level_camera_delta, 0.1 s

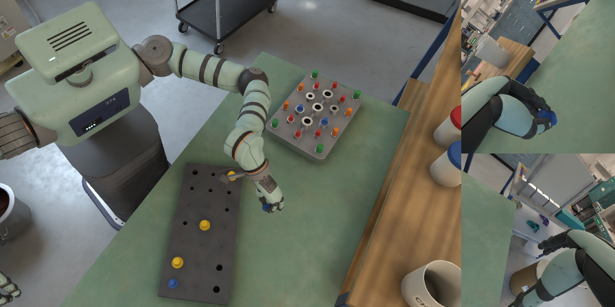R -375 573 114, 0 100 0, 51 0 -86, 81, tips 13 -10 103, 18 89 104, 3 90 105. L 102 795 315, 0 100 -1, -77 1 64, 4, tips 12 -31 104, 21 -48 106, 5 -47 104. Base. Camera 908, 1 86 51, 100 -1 0

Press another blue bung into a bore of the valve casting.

R500500500t500500500 L531500545501490501496t502488496i498509497m500504498 B500500500
